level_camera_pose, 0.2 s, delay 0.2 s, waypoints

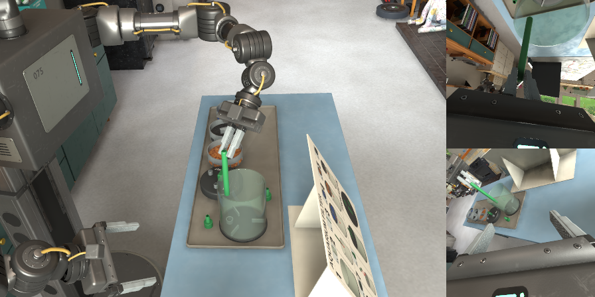R -209 662 537, 72 49 50, 35 37 -86, 110. L -32 640 828, -43 65 -63, 83 0 -56, 14. Camera 901, -4 60 80, 100 6 0
R448666384572549550535537414110 L492660457457565437583500444014

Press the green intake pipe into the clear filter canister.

R448665384572548550535537414110 L492679457457565437583501444000
